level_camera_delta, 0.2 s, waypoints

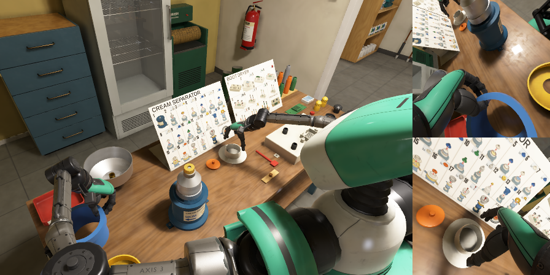R 179 774 903, 0 100 -1, -66 0 75, 96, tips 15 -9 124, 24 102 125, 7 102 125, -10 40 66, -22 39 59. L -295 713 466, -18 96 -19, -65 -26 -71, 9, tips 14 -33 124, 24 -58 125, 6 -57 125, -10 -40 61, -21 -40 56. Camera 1586, 4 64 77, 100 -6 0

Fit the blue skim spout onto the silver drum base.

R500499499500500500499t500500500i500500500m500500499r500500499l501500499 L552418534500465500491t503485495i499506498m500506498r500499495l500499497
